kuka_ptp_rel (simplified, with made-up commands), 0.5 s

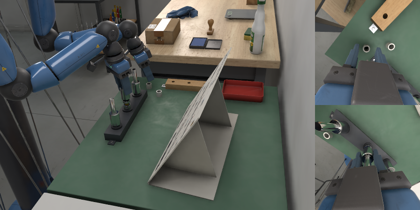R joints -49 7 103 0 -101 0, 360 105 121, 10 11 -99, 75 -66 0, 33. L joints 17 -15 114 -4 -82 14, 385 327 63, 25 15 -96, 52 -85 0, 46. Torso joints 761. Base. Camera 743 -810 669, -23 81 -54, 97 24 -7

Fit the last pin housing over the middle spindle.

R: PTP_REL {A1 -0.06, A2 -0.44, A3 -1.48, A4 -0.01, A5 1.92, A6 0.06}
R: GRIP(0.1)
